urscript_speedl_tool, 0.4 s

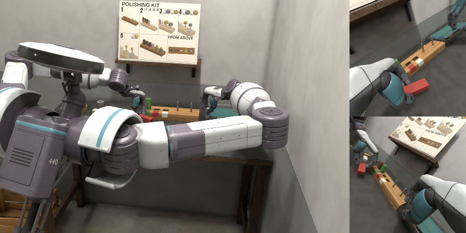R 181 673 1544, -18 93 33, -44 -38 82, 25, tips 21 35 153, 30 80 155, 5 81 154. L -162 722 1555, 13 99 -5, -37 0 -93, 25, tips 21 -35 153, 30 -80 154, 6 -80 154. Base. Camera 1582, 1 43 91, 100 -3 0

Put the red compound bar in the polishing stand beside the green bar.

speedl(in_tool([0.000, 0.000, 0.000, 0.00, 0.00, 0.00]), a=5) # right
rq_move(202) # right
set_thumb([0.000, 0.000, 0.000]) # right
set_index([0.000, 0.000, 0.000]) # right
set_middle([0.000, 0.000, 0.000]) # right
speedl(in_tool([0.022, -0.008, -0.045, 0.07, -0.39, 0.36]), a=5) # left
rq_move(234) # left
set_thumb([0.000, 0.000, 0.000]) # left
set_index([0.000, 0.000, 0.000]) # left
set_middle([0.000, 0.000, 0.000]) # left
set_base([0.000, 0.000, 0.000])
